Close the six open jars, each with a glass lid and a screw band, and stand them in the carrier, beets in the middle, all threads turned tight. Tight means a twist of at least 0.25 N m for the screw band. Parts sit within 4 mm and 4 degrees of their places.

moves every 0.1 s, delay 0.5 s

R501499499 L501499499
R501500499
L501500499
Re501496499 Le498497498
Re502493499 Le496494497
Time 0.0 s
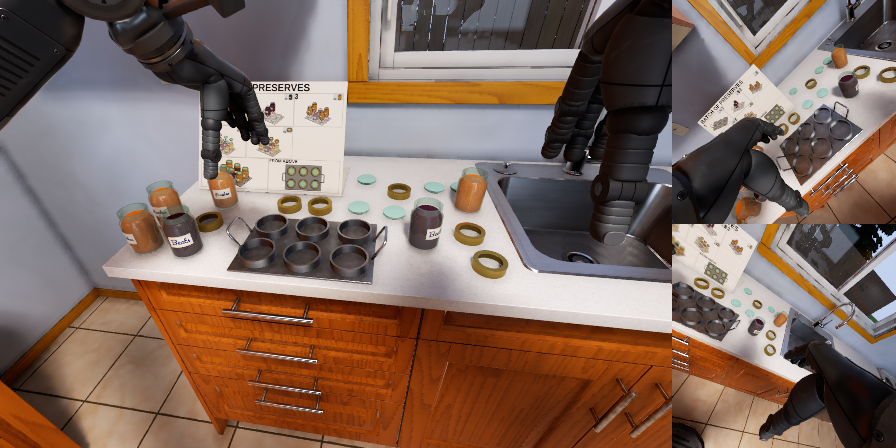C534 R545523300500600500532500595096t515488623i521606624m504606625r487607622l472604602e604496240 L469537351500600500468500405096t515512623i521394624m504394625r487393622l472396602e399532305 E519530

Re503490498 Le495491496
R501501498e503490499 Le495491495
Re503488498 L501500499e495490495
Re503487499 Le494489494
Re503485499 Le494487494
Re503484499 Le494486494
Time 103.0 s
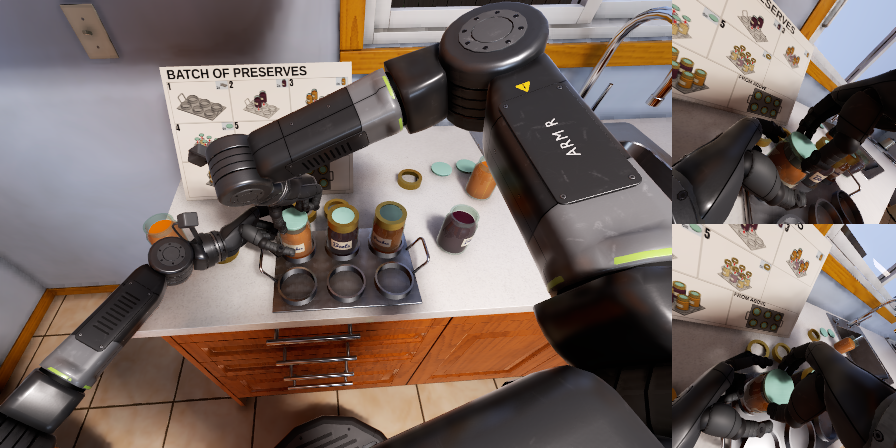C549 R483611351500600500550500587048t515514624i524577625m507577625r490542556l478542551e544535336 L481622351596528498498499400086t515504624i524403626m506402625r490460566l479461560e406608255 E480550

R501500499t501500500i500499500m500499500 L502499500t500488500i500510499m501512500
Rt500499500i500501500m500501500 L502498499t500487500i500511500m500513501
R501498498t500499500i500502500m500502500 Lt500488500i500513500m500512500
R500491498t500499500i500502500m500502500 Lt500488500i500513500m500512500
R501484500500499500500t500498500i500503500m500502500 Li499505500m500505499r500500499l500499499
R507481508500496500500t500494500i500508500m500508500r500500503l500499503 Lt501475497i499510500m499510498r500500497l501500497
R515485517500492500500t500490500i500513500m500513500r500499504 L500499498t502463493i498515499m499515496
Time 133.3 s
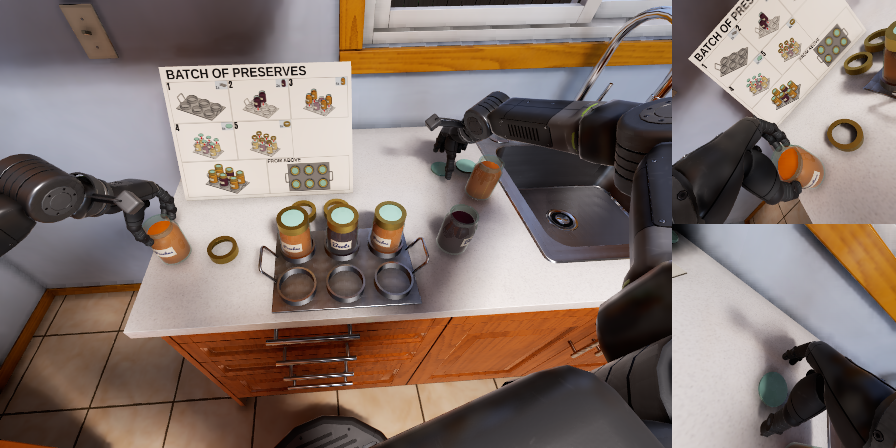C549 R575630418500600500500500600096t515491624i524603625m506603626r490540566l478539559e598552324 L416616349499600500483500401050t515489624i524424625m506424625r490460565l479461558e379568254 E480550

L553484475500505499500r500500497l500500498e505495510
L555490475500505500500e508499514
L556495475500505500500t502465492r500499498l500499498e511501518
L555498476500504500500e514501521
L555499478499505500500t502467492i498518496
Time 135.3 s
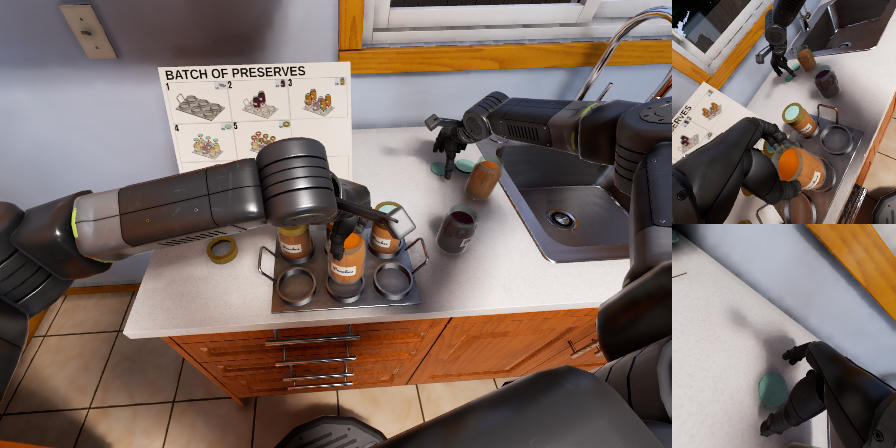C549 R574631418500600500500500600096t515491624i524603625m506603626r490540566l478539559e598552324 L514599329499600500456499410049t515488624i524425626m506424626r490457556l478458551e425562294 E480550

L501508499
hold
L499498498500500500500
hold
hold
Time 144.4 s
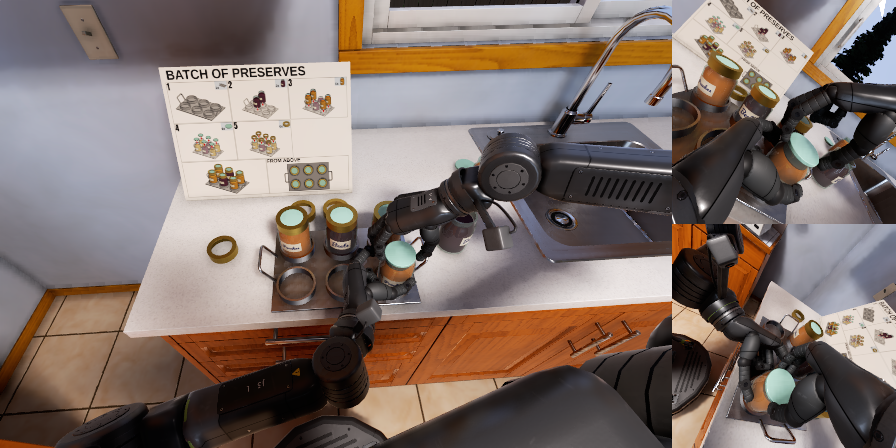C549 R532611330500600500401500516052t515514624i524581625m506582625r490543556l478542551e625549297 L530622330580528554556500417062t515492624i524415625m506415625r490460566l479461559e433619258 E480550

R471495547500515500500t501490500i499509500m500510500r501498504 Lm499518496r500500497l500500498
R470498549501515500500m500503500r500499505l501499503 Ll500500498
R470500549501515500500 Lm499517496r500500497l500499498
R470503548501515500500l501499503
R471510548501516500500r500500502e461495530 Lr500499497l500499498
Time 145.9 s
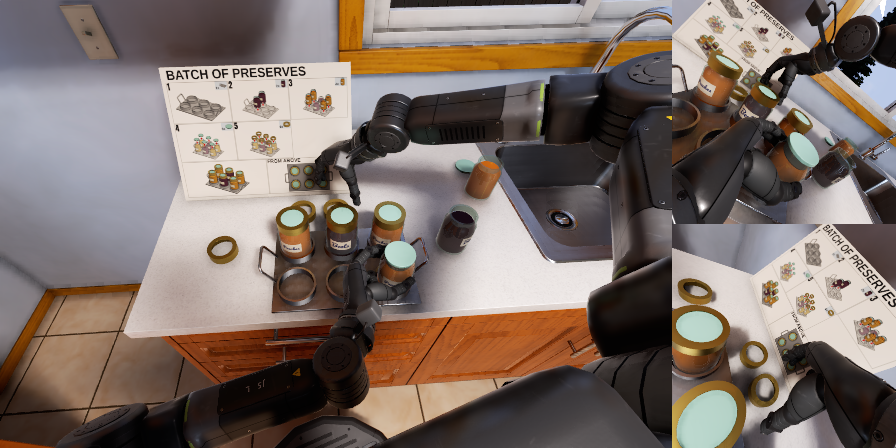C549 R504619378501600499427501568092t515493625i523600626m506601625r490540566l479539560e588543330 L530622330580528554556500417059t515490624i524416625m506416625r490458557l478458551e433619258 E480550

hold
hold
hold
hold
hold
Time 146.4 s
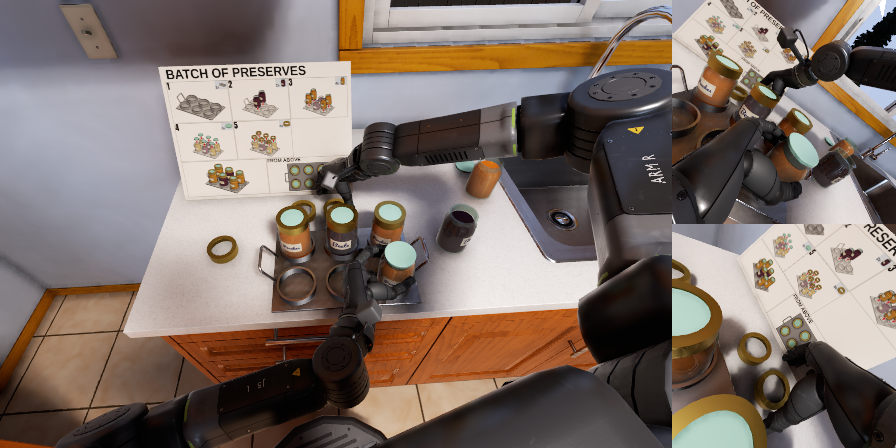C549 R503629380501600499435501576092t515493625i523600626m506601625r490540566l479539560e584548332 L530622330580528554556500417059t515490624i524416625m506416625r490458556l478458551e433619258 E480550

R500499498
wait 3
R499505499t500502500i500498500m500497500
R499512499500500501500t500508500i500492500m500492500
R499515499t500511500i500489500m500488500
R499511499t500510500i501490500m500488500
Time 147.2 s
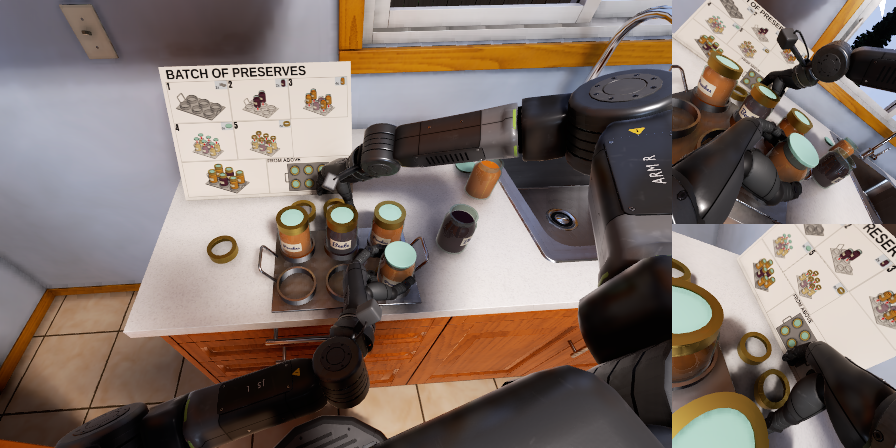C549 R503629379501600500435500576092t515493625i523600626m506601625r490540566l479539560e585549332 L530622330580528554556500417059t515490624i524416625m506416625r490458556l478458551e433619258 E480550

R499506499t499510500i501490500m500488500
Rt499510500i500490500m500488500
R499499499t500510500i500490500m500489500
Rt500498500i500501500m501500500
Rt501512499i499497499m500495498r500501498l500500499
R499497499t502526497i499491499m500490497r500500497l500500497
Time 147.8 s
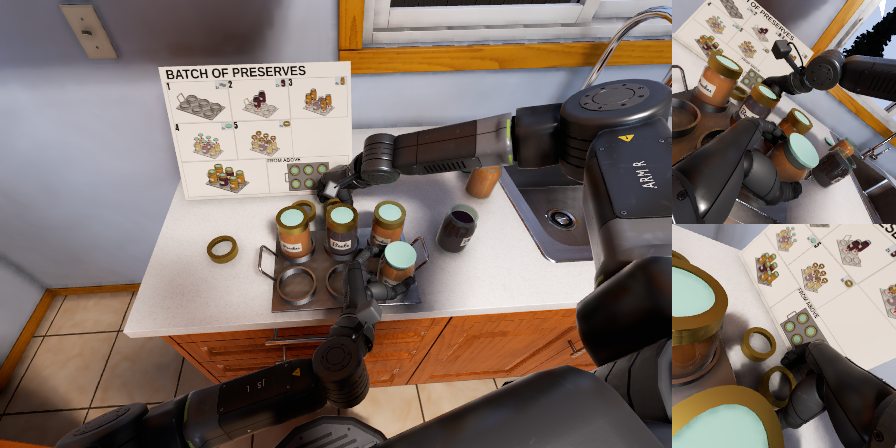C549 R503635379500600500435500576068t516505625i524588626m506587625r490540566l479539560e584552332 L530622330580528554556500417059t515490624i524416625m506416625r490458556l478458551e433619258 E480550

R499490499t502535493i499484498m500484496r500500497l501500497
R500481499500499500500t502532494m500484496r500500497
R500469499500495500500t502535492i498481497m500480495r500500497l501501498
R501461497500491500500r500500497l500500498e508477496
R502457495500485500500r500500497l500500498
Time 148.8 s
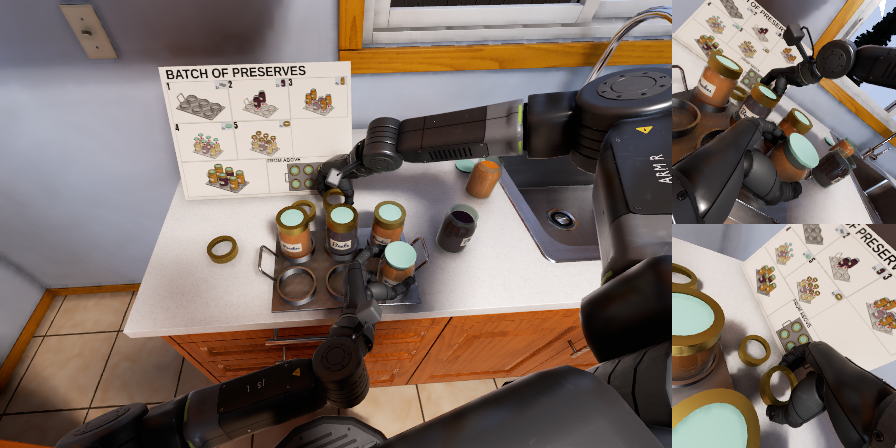C549 R503623379500600500429500571054t515511625i524581625m506580625r490540561l479540555e587544330 L530622330580528554556500417059t515490624i524416625m506416625r490458556l478458551e433619258 E480550

R518480467500479500500r500501499l500501499
R520486465500479499500e525501482
R521492463500479499500e523502482
R520496462500479499500r499501499l500500499
R520499462499479500500
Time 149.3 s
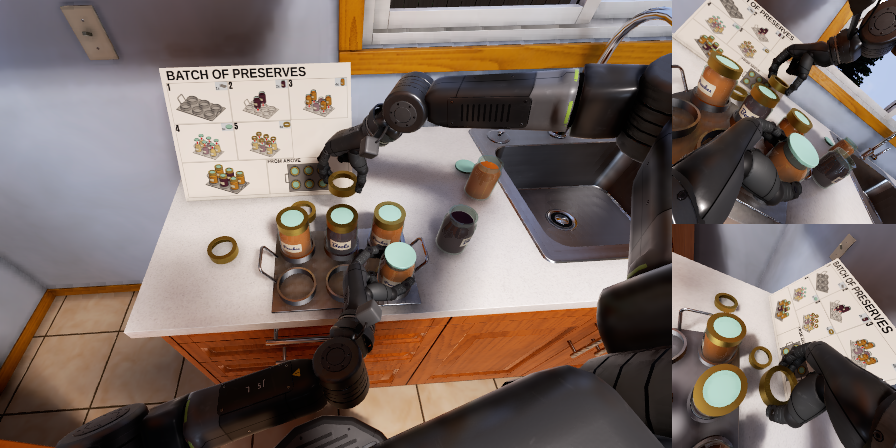C549 R508606371499600500410499543054t515511625i524581625m506580625r490541558l478541552e598541324 L530623330580527554556500417059t515490624i524416625m506416625r490458556l478458551e433619258 E480550

R520501463499479500500
R521502463499479500500
R521502463500479499500
R520504464500480499500
R517506467499481499500
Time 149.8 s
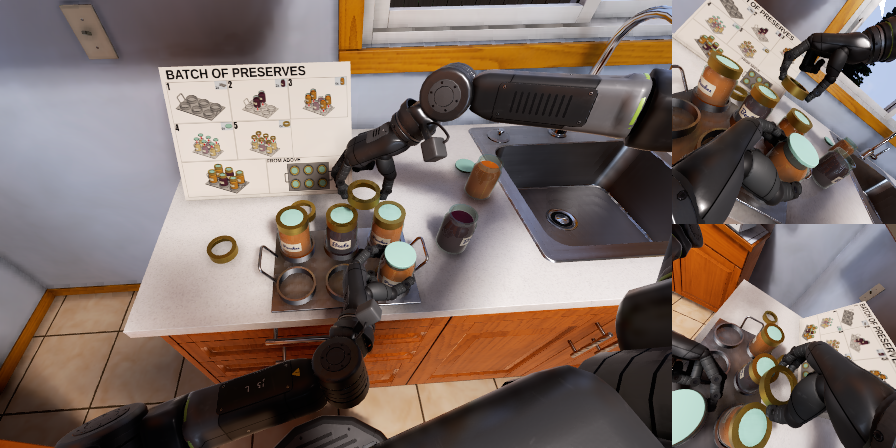C549 R518600354500600501400500508054t515511625i524581625m506580625r490542557l478542551e610542315 L530622330580528554556500417059t515490624i524416625m506416625r490458556l478458551e433619258 E480550

R513508476499486500500
R508509485499488500500
R503506494500483500500e493496507
R500503498500473499500e484494519
R498499500500459499500
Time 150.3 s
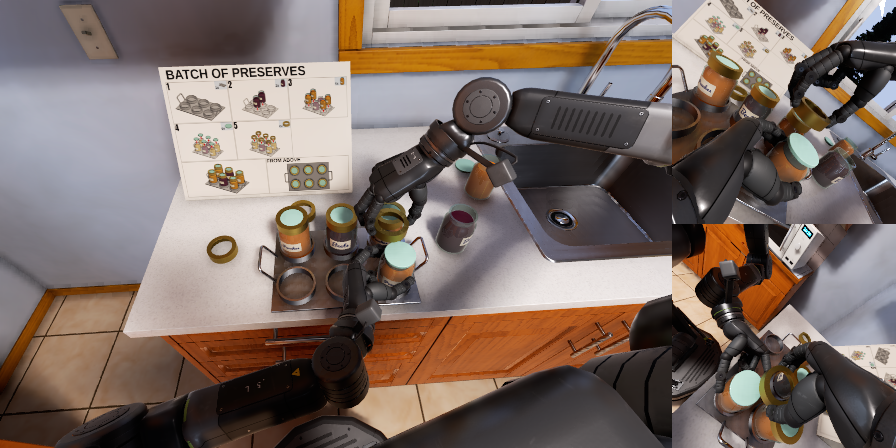C549 R528601336500600501404500474054t515511625i524581625m506580625r490542556l478541551e618546307 L530622330580528554556500417059t515490624i524416625m506416625r490458556l478458551e433619258 E480550

R498499500500447499500 Lt502464492m500516497r500499500
R498499500500441500500e459496537
R499499500500440500500
R499499500500440500500e458494529
R499499499500441500500
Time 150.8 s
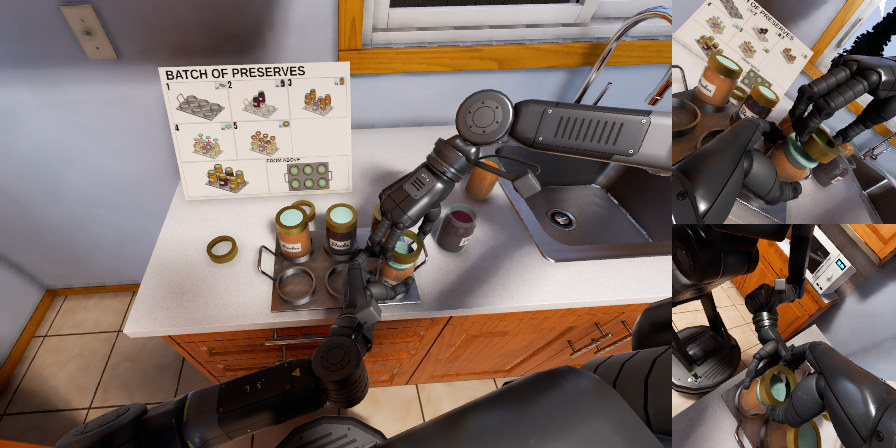C549 R531605331500600500418500443054t515511625i524581625m506580625r490542556l478541551e613546312 L530622330580528554556500417059t515490624i524416625m506416625r490458556l478458551e433619258 E480550

R499499499500451499500
R500499499500463499500
R500499499501478500500
hold
hold
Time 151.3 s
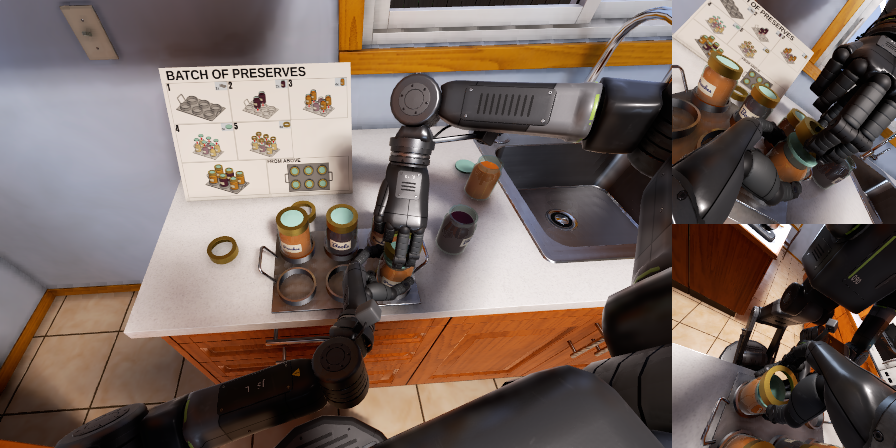C549 R532605330499600500504500400054t515511625i524581625m506580625r490542556l478541551e593544327 L530622330580527554556500417059t515490624i524415625m506416625r490457556l478458551e433619258 E480550

hold
hold
hold
Rt501535492r500501499
hold
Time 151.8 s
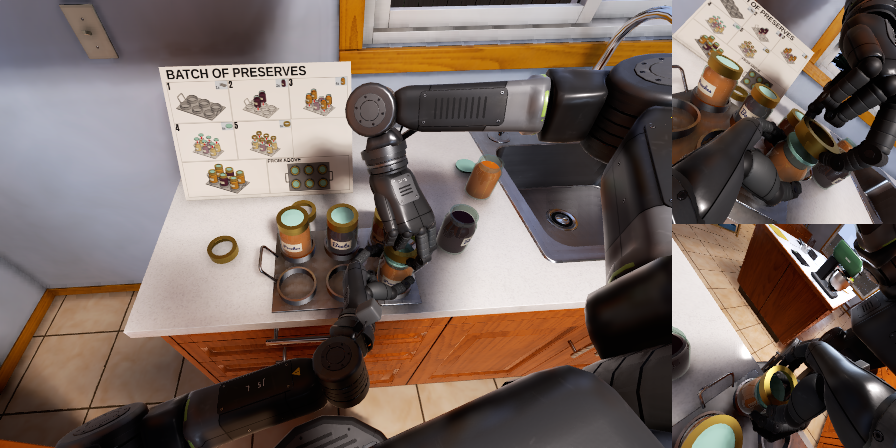C549 R532604331499600500548500412054t515511625i524581625m506580625r490542556l478541551e588544330 L530622330580528554556500417059t515490624i524415625m506416625r490457556l478458551e433619258 E480550

hold
hold
R499505500500496500500e495499502
R499510501500491499500
R499511500500485499500
R500508499500481500500
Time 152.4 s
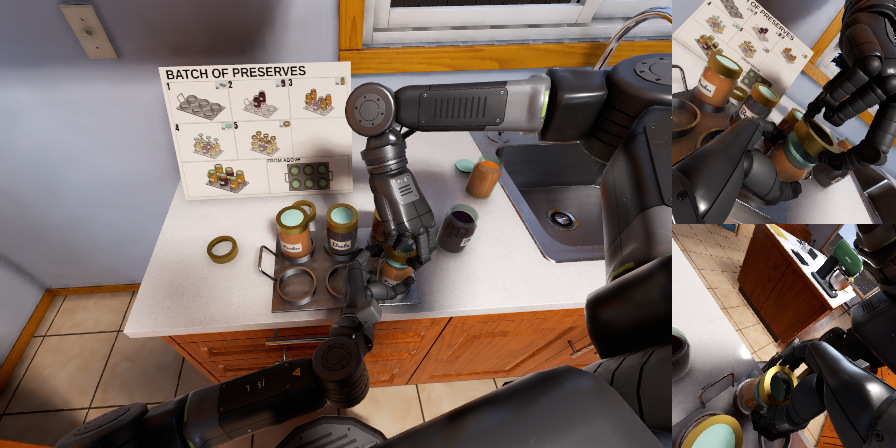C549 R532604331500600500547500412054t515511625i524580625m506580625r490543556l478541551e588544330 L530622330580527554556500417059t515490624i524415625m506416625r490457556l478458551e433619258 E480550

R500505499500479500500e488493504
R500504499500479500500e487489504
R499502499500479500500e489490503
R499502499500479500500
R500502499500478500500e489490502 L500499499
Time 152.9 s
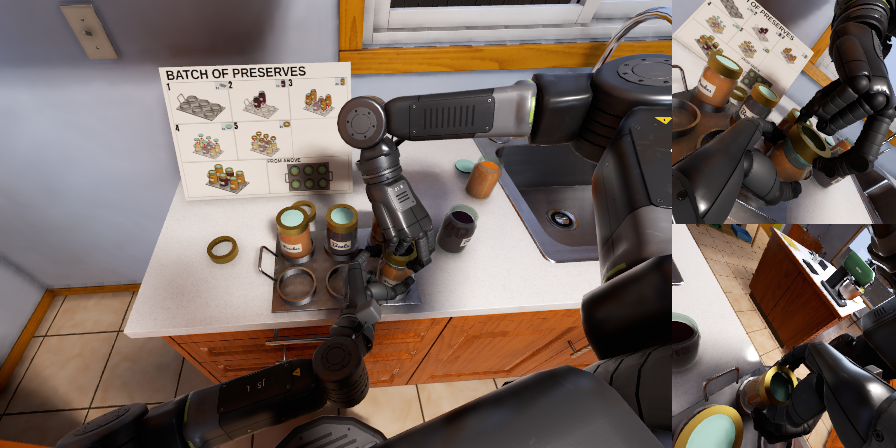C549 R532609331500600500562500421054t514511625i524580625m506580625r490543556l478541551e584545332 L530622330580527554556500417059t515490624i524415625m506416625r490457556l478458551e433619258 E480550

R500501499500479500500
R499501499501483500500e493490501
R499502498500488500500
R499500499500493500500
hold
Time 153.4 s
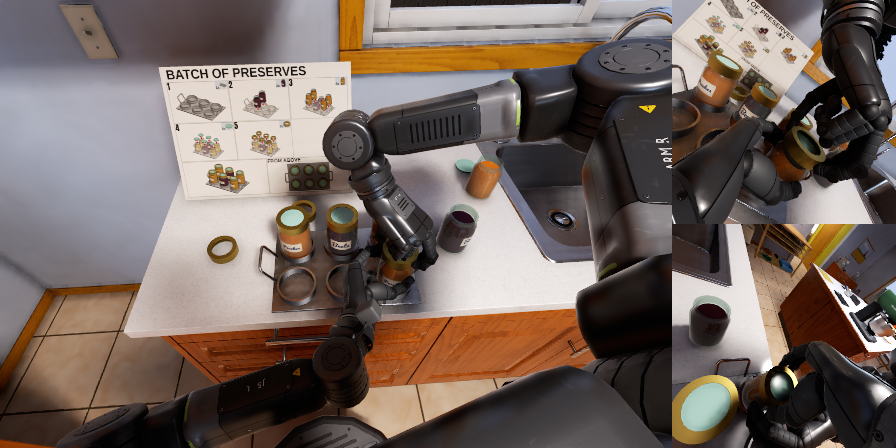C549 R532611331500600499586500449054t514511625i524580625m506580625r490543556l478541551e579540333 L530622330580528554556500417059t515490624i524415625m506416625r490457556l478458551e433619258 E480550

hold
R498501499501513500500
R499501499501527500500
R499501499500543500500e514504496
R499501499500554500500
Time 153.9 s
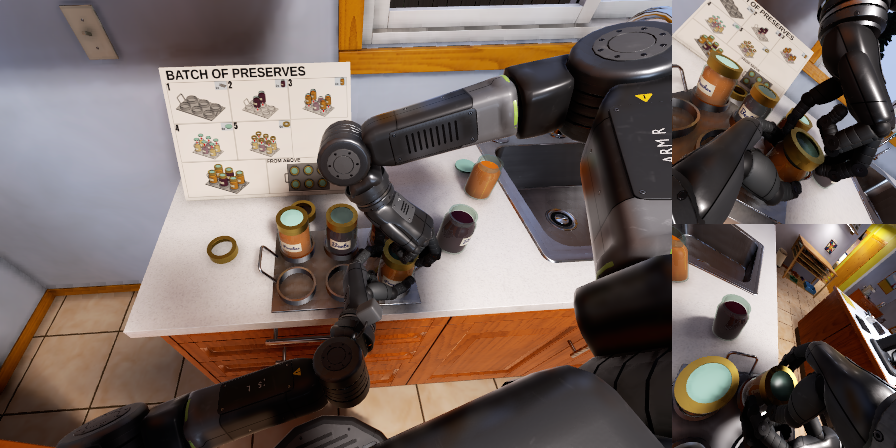C549 R532611331500600499594500466054t515511625i524581625m506581625r490543556l478541551e577538334 L530622330580528554556500417059t515490624i524415625m506416625r490457556l478458551e433619258 E480550

R498501498500560500500t504535492
R498501498500562500500e535509486
R499501498500561500500e538505482
R499501498500562500500
R499501498500562500500e545504472 Lt504465492i498521497m500517496
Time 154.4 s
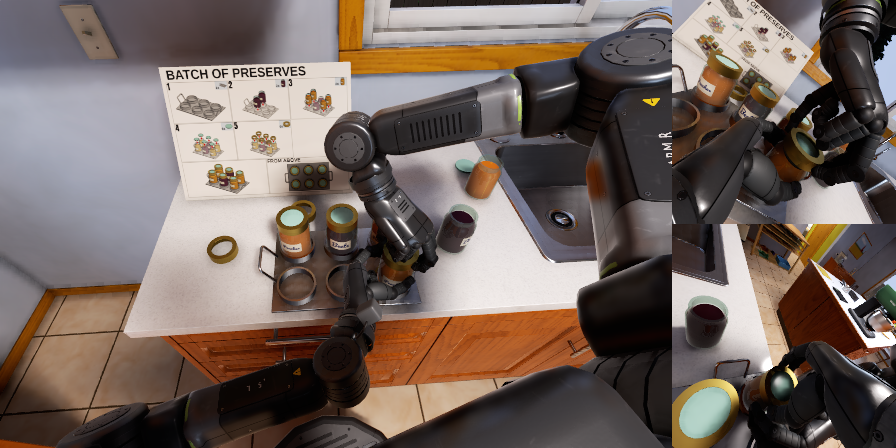C549 R532611331500600500567500426054t514511625i525580625m506581625r490543556l478541551e582539332 L531622330580528554556500417059t515490624i524415625m506416626r490457556l478458551e433619258 E480550

R499501497499562500500
R500501498500562500500
R500501498500561500500e544508460
R500501498500559501500
R499501499500558501500
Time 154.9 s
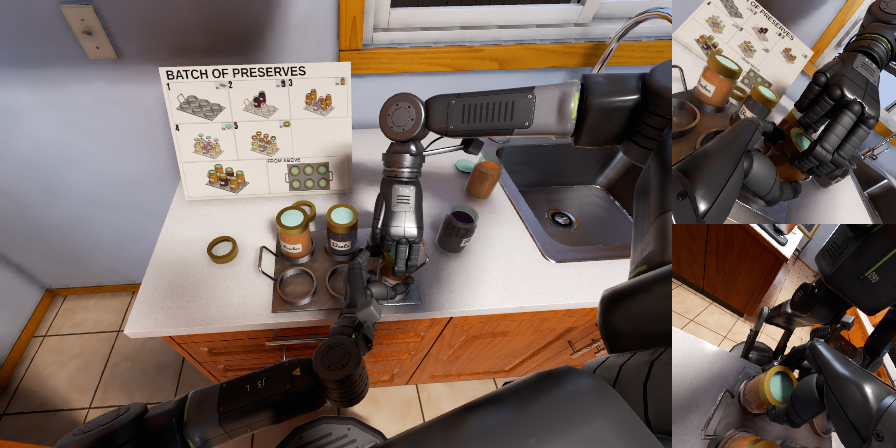C549 R531611331501600501472501404054t515510625i524580625m506580625r490543556l478541551e600542323 L530622330580528554556500417059t515490624i524415625m506416626r490457556l478458551e433619258 E480550

R499501499500553501500
R499501499499548500500
R499501499499543500500
R499501499500540500500
R499501499500535501500
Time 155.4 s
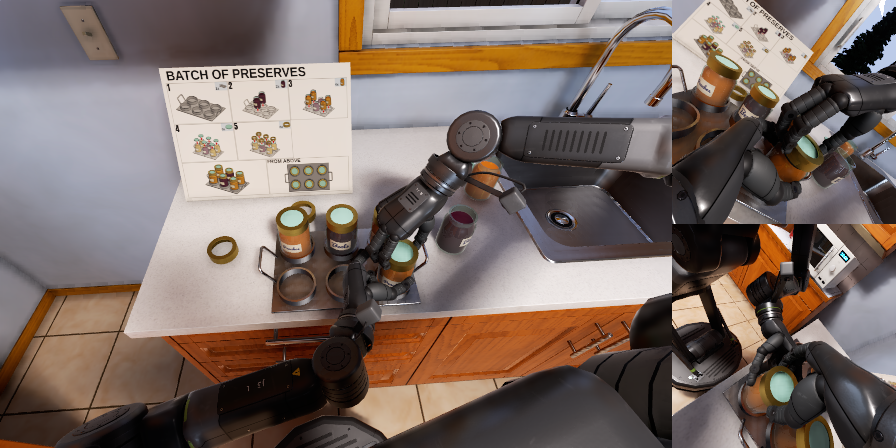C549 R531612331501600501404501472054t514510625i524580625m506580625r490543556l478541551e619546306 L530623330580528554556500417059t515490624i523415625m507416625r490457556l478458551e433619258 E480550

R499500499500524501500
hold
hold
hold
R499501499499499500500t503521497i499491499m500490498
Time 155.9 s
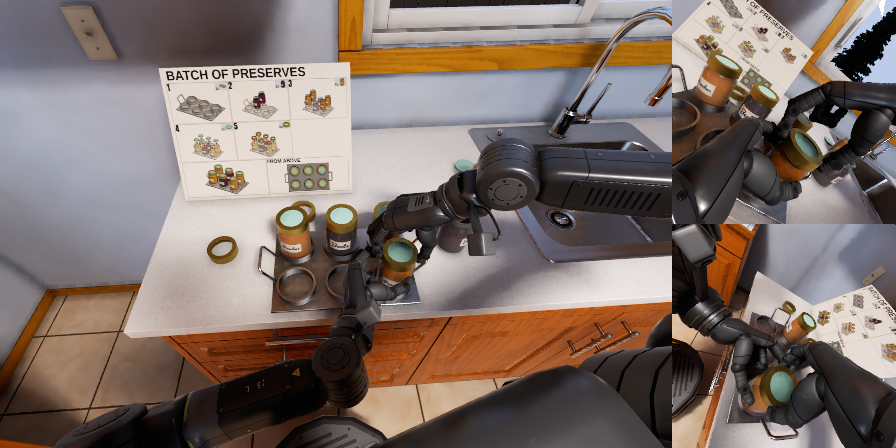C549 R531612331500600500409500541054t514510625i524580625m506580625r490543556l478541551e625549296 L530623330580528554556500417059t515490624i523415625m507416625r490457556l478458551e433619258 E480550

R499501499499498500500t500502500i500499500m500499500
Rt500499500i500501500m500501500
R499500499500497500500t500499500i500502500m500501500
R499500499500488499500t500499500i500502500m500502500
R500500499500477499500t500498500i500502500m500502500
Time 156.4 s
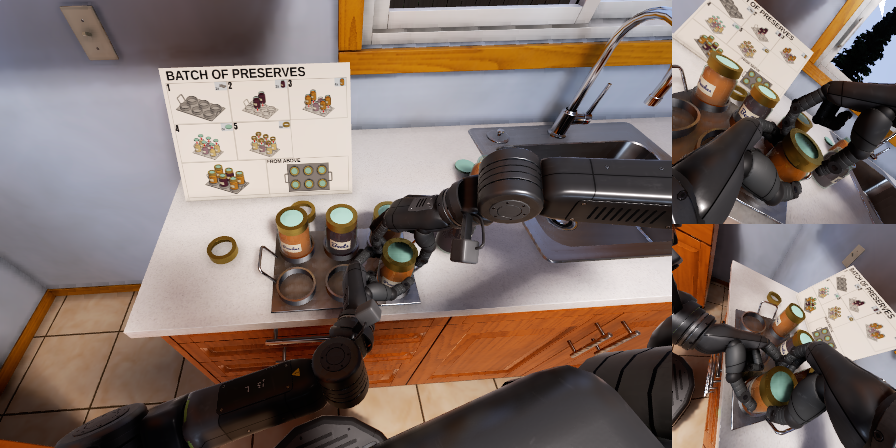C549 R531612331500600500413500549055t514510625i524580625m506580625r490543556l478541551e625549296 L530623330580528554556500417059t515490624i523416625m507416625r490457556l478458551e433619258 E480550

R500499500500467500500t500494500i500507500m500507500r500499502l500499501
R499499500500462501500t500493500i499509500m500510500r500498506l501498506
R499498500500457501500t501495500m500507500r500499505l500499504
R499499499500451500500t501498500r500499503l501499503
R499498499500446500500r500500502l500500502
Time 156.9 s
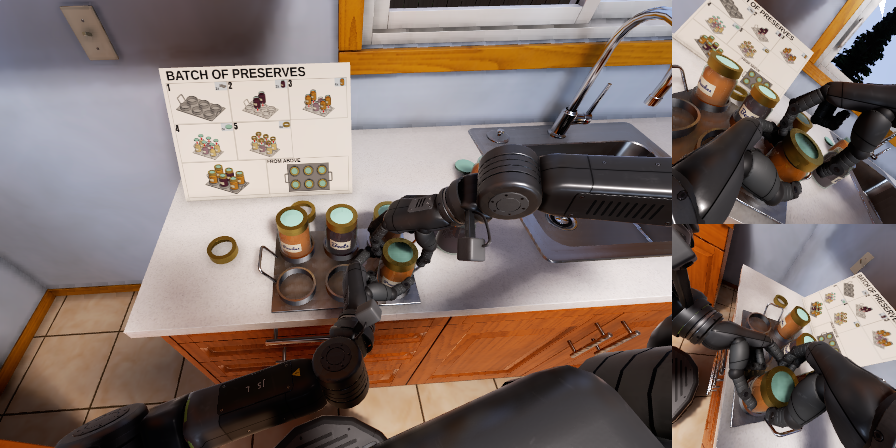C549 R531612331501600500406501534061t514507624i524583625m506583625r490543556l478541551e624549297 L530623330580528554556500417059t515490624i523416625m507416625r490457556l478458551e433619258 E480550

R498498499499444500500t500501500r500500502
R498498500499444500500r500500502
R499499499500444500500r500500502l501500502e461497536
R500499499500444501500r500500502
R500499499500444500500r500500502e459493529
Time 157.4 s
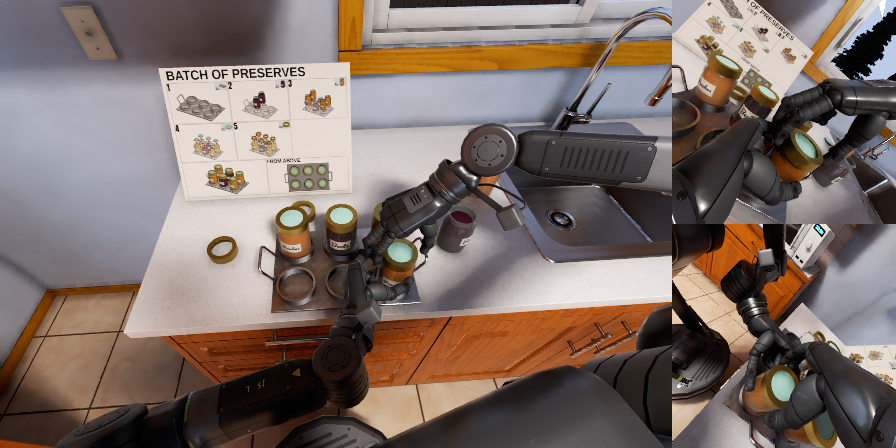C549 R531612331501600500409501460076t515501625i524591625m506592625r490541561l478539556e617547308 L530623330580528554556500417059t515490624i523416625m507416625r490457556l478458551e433619258 E480550

R499499499500444500500l500500501
R499499500501444500500r500499501l500500501e460491522
R500499500500445500500r500499501
R500499499500444499500e468490514
R499500498500444499500
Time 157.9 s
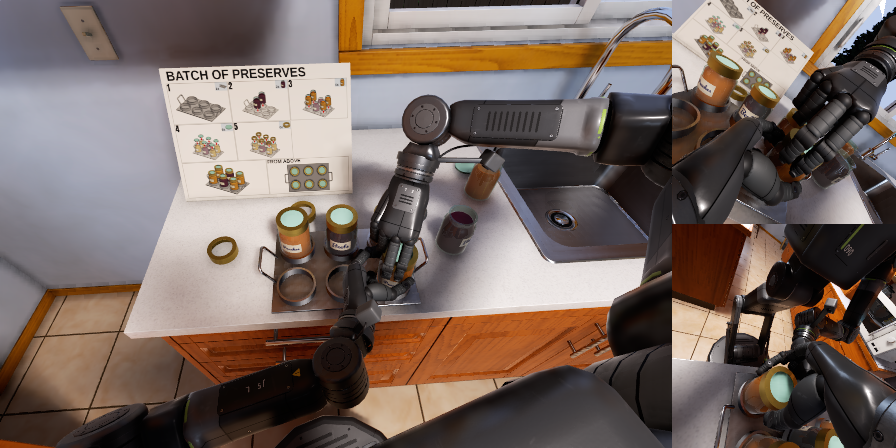C549 R532612331500600499471499404075t515502625i523591625m506592625r490541564l479539558e603546321 L530623330580528554556500417059t515490624i523416625m507416625r490457556l478458551e433619258 E480550

R499499499500444500500e476493508
R499499499500447500500e480487505
R500499499500457500500e486482502
R499499498500470500500
R499498499500485500500
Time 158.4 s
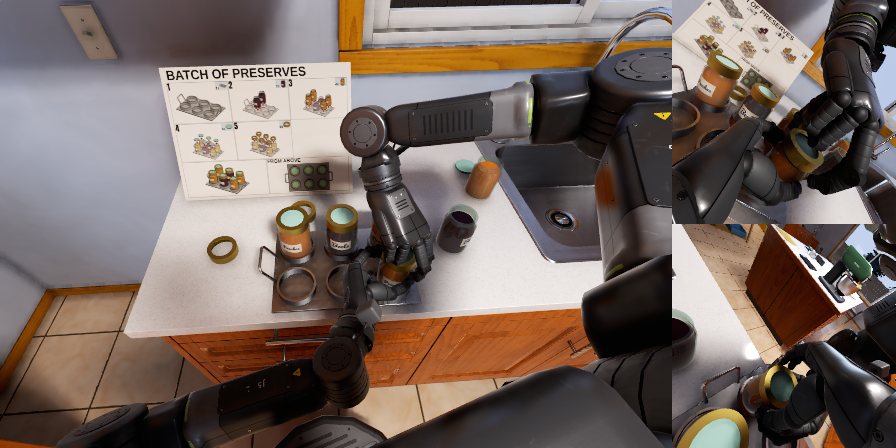C549 R532612331500600500568499427075t515502625i523591625m506592625r490540566l478539559e582542332 L530622330580527554556500417059t515490624i523416625m507416625r490457556l478458551e433619258 E480550

R499499499500495500500
hold
hold
hold
Rt500501500i500499500m501498500
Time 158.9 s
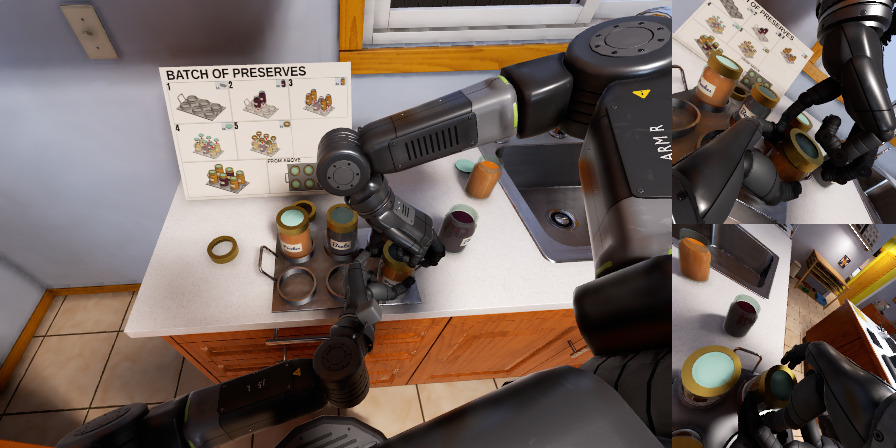C549 R532612331500600499599500483075t515502625i523591625m506592625r490540566l478539559e576537334 L530622330580528554556500417059t515490624i523416625m507416625r490457556l478458551e433619258 E480550

R500498500501501500500t500507500i500493500m501493500
Rt500511500i500488500m500488500
Rt500511500i500488500m500488500
R499499499500501500500t500510500i500490500m500493500
R498499499500504500500t500505500i500498500m500498500
R498499499500513500500t501519498i499492499m500492498r500501498l501500498
R498499499500525500500t503531494i498485498m499486496r500500497
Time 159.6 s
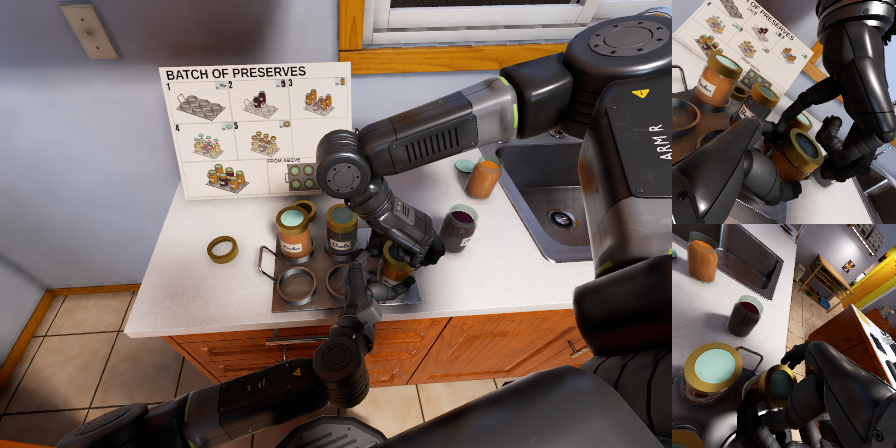C549 R532612331500600500598500483067t515505625i523587625m507587625r490540566l478539559e576537334 L530622330580528554556500417059t515490624i523416625m507416625r490457556l478458551e433619258 E480550

R499500499500539500500t503533493i498482498m499483496l501500497e508504498
R500499499500550500500t503535492i498480497m499481495r500500497
R500499499500555500500r500500497l501500498
R500499499500556500500r500500497l500500498e528505490
R499499499501556500500r500500497l500500498
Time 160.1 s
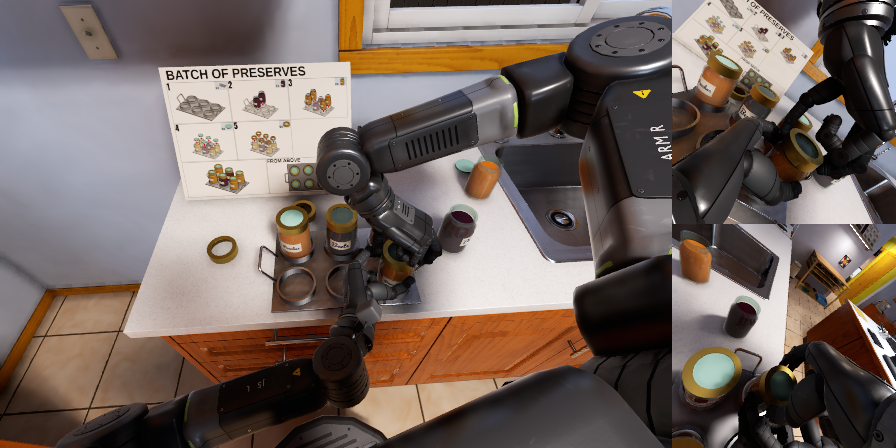C549 R532612331500600500596500472056t515511625i524582626m507582626r490541565l479539558e577538334 L530622330580527554556500417059t515490624i523416625m507416625r490457556l478458551e433619258 E480550

R499499499501556500500
R499499499500556501500r500501497l500501498e540504479
R499499499500556501500
R499499498500557500500
R499499498500556500500r500501499l500501498e543507467
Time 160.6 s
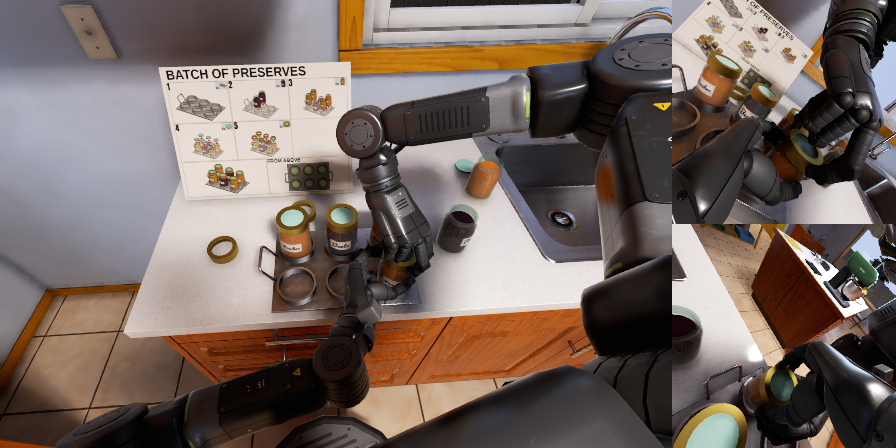C549 R532612331500600500550500413054t515512625i524582626m506581625r490540561l479540555e584540331 L531622330580528554556500417059t515490624i523416625m507416625r490457556l478458551e433619258 E480550

R499499498500556500500
R499499499501555500500
R499499499501555500500r499501499e534505461
R499499499500552501500
R499499499500548501500
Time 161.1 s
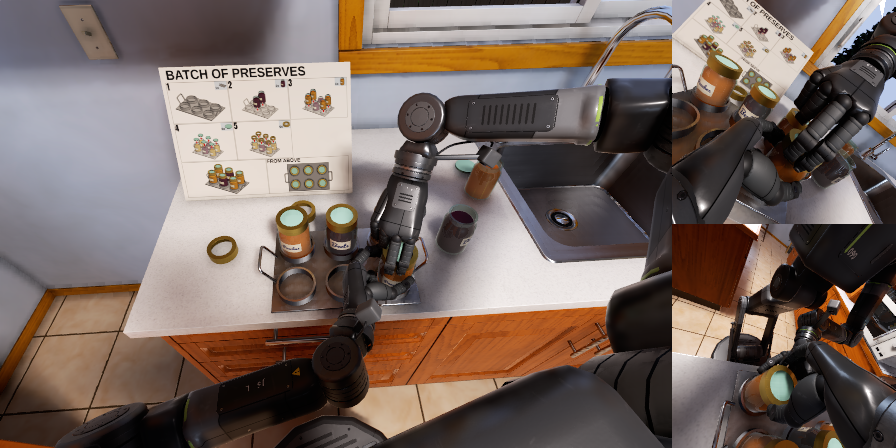C549 R532612331501600500448500414054t515512625i524581626m506581625r490541557l478541552e607543318 L530622330580528554556500417059t515490624i523416625m507416625r490457556l478458551e433619258 E480550

R498499499500544501500
R498499499500541500500
R499499500500537500500
R499499500500532500500
R499499500500520500500
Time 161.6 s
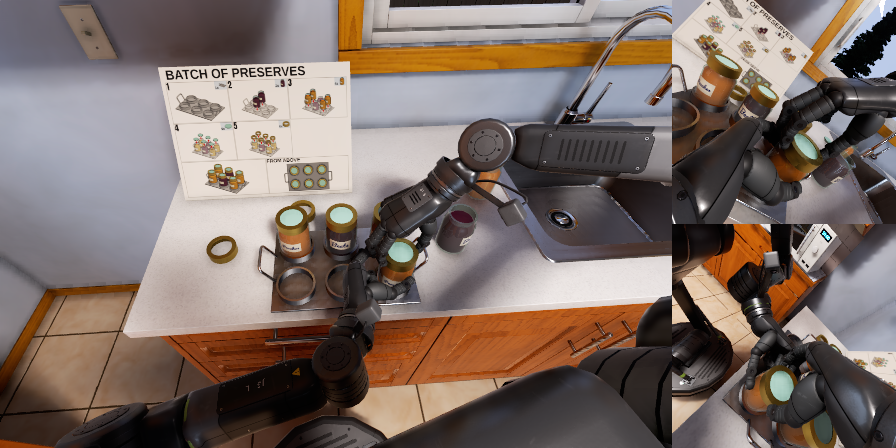C549 R531612331500600500401500489054t515512625i524581626m506581625r490542556l478541551e622546301 L530622330580528554556500417059t515490624i523416625m507416625r490457556l478458551e433619258 E480550

R499499500500509500500
hold
hold
hold
hold
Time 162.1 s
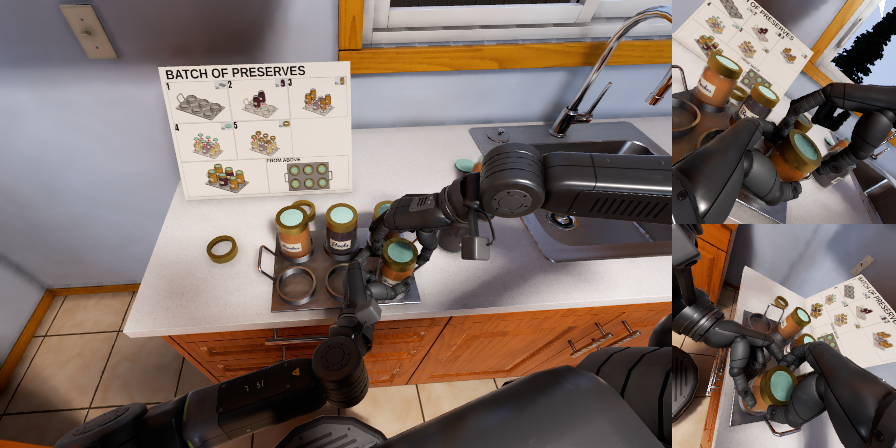C549 R531612331500600500413500549054t514512625i524581626m506581625r490542556l478541551e625548296 L530622330580528554556501417059t515490624i523416625m507416625r490457556l478458551e433619258 E480550

R499499499500498500500t502518498i499490499m500491498
R499499499500497500500t499500500i500499500m500499500
Rt500499500i500501500m500501500 Li499520498m499517497
R499499500500497500500t500499500i500502500m500502500
R499499499500488500500t500499500i500502500m500502500
R499499499500477499500t500498500i500502500m500502500
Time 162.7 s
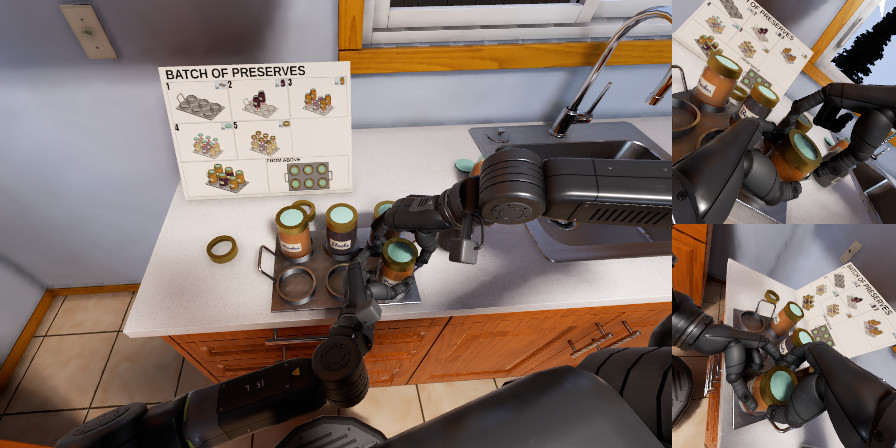C549 R531612331500600500414500552054t514512625i524581626m506581625r490542556l478541551e625548296 L530622330580528554556500417059t515490624i523416625m507416625r490457556l478458551e433619258 E480550

R499499500500467500500t500492500i500508500m500508500r500500503l500500502
R499499500500461500500t500492500i500509500m501511500r500499504l500499503
R499499500500457500500i500505500m501507500r501497504l501498506
R499499499500452500500t500498500m501501500r500499505l500499503
R498499500500448500500l500500502
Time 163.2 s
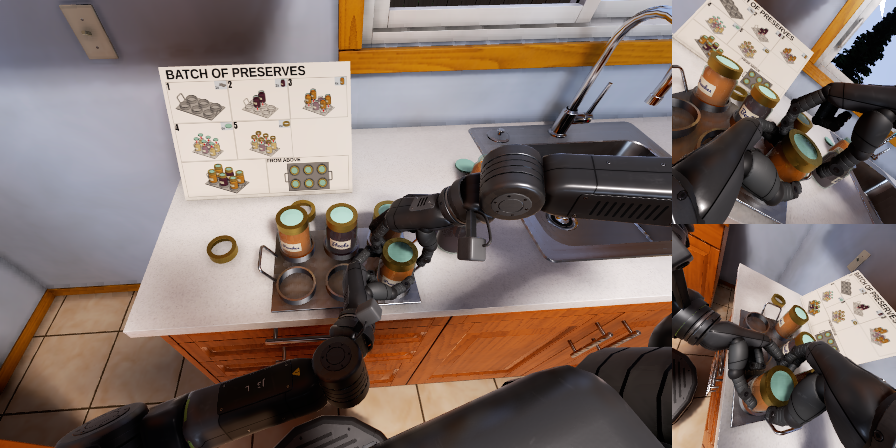C549 R532612331500600500407500536061t515509625i523585626m505585626r490542556l478541551e625548296 L530622330580528554556500417059t515490624i524415625m506416626r490457556l478458551e433619258 E480550

R498499500500445500500r500501503l500500502
R498499499500444500500t501501500r500500502
R499499499500443500500r500500502
R499499499500444500500r500500502l501500502
R499499499500444500500e459496530
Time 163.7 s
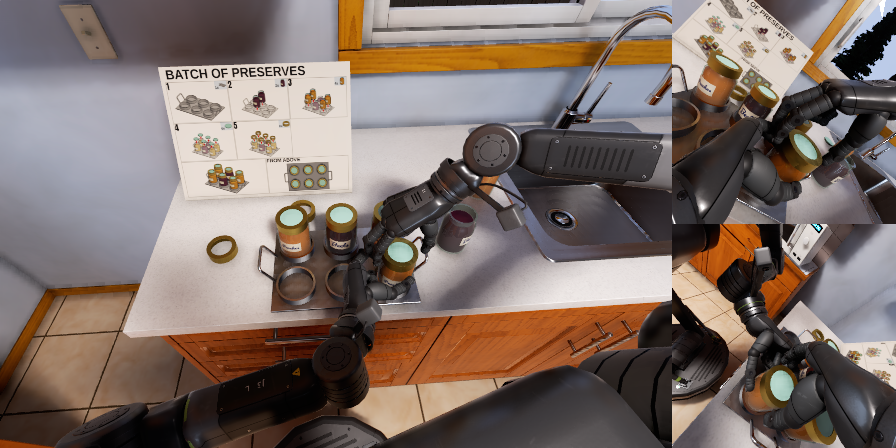C549 R532612331501600500407501463076t514501625i523592626m507592626r490540563l478540556e617545307 L530622330580528554556500417059t515490624i524415626m506416626r490457556l478458551e433619258 E480550

R499499499500443499500
R499499500500444499500l500499501e459491523
R499499499500444499500
R500499499500444500500e467491514
R500500499500444500500
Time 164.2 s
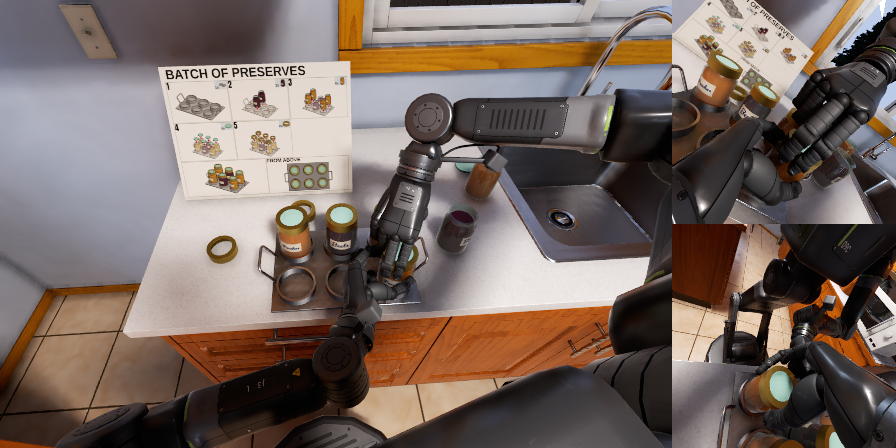C549 R531612331500600500477500403075t515502625i523592626m507592626r490541566l479540559e599545324 L530622330580528554556500417059t515490624i524416626m506416626r490457556l478458551e433619258 E480550

R500499499500443500500e476492508
R499499499500447499500
R499498499501455499500e486489503
R499499499500468500500
R499499499500483500500
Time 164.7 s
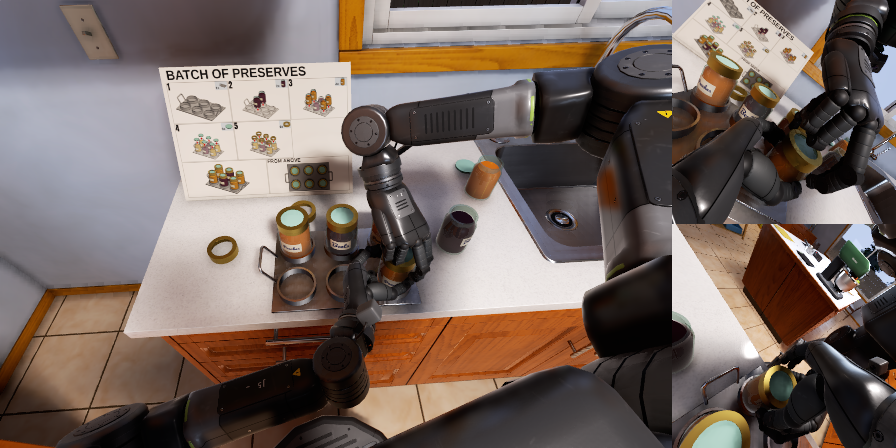C549 R532612331500600500559500419075t515502625i523592626m507592626r490541566l478539560e585542331 L530622330580527554556500417059t515490624i524416626m506416626r490457556l478458551e433619258 E480550

hold
R499499499
hold
Rt500499500m500499500
Rt500505500i500494500m500494500
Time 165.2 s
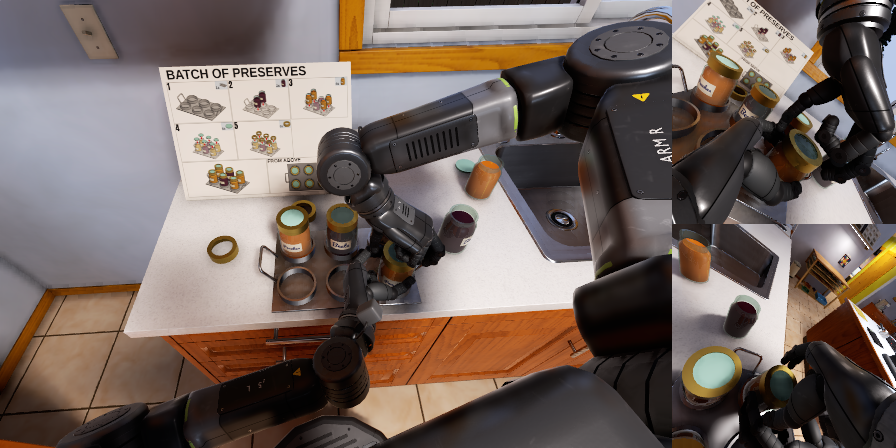C549 R532612331500600500599500483075t515502625i523592626m507592626r490541566l478539560e577538334 L531622330580528554556500417059t515490624i524416626m506416626r490457556l478458551e433619258 E480550

R499500499500501501500t500510500i500489500m500488500
Ri500489500m500488500
R499500499500501500500t500510500i500489500m500489500
R499499499500501500500t500499500i500500499m500499500
R499499499500502500500t501513499i499494499m499493498r500500498l501501498
R498499499500510500500t502527496i499488499m499488497r500500497e500499500
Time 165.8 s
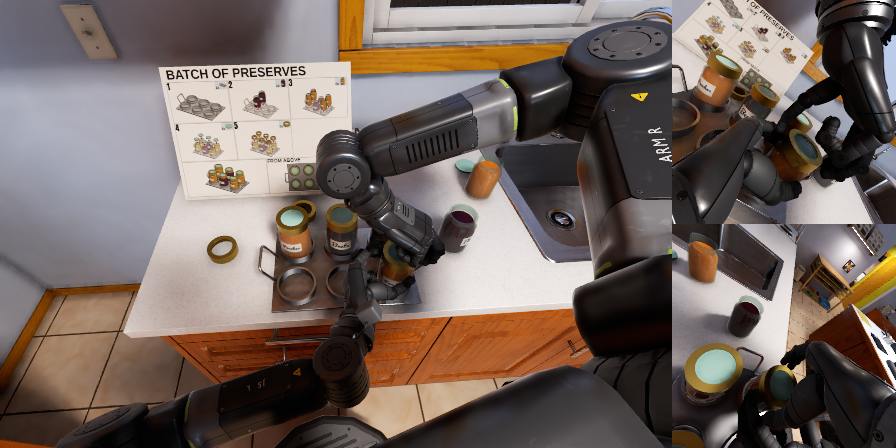C549 R532612331500600500599500483069t515504625i523588626m507588626r490541566l478539560e576538334 L530622330580528554556500417059t515490624i524416626m506416626r490457556l478458551e433619258 E480550

R499499499500521500500t502534493i499484498m499483495l501500497
R499499499500536500500i499484498r500500497l501500497
R500499499500549500500t502535492i498480497m500480495r500500497e514506496
R500499499500556500500r500500497l500500498
R500499499500558500500r500500497l500500498e527504490
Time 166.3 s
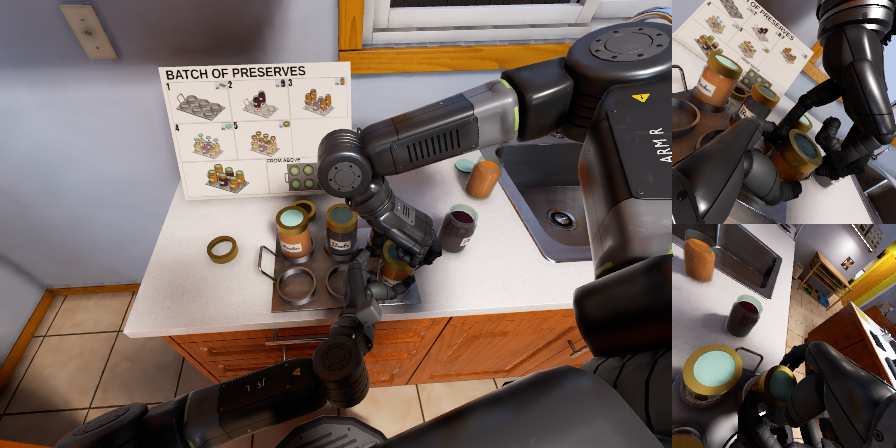C549 R532612331500600500598500480056t515510625i524582625m506581626r490541565l479539559e577538334 L530622330580528554556500417059t515490624i524415626m506416626r490457556l478458551e433619258 E480550

R499499499500557500500l500500498
R499499499500558500500t504535492r500501497l500501498
R499499499500557500500e540504479
R500499499500557500500
R499499499500558500500t503536491r500501498l500501498
